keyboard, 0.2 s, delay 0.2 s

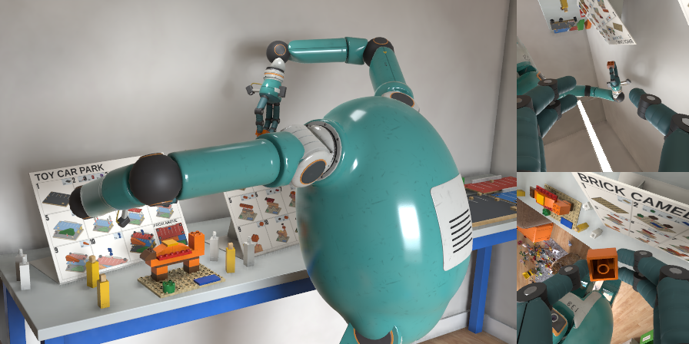R 24 360 1902, -16 92 -35, 43 39 81, 28, tips 0 -22 145, 12 22 147, -12 23 147. L -215 433 1535, 59 5 81, -78 -24 58, 58, tips 0 38 146, 12 -37 147, -12 -37 147. Base. Camera 714, 1 25 97, 100 -3 0

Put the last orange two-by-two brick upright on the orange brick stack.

R> a20 r1 s30 k1 q6 j5 x15 L> d5 r5 w9 i8 q1 j1
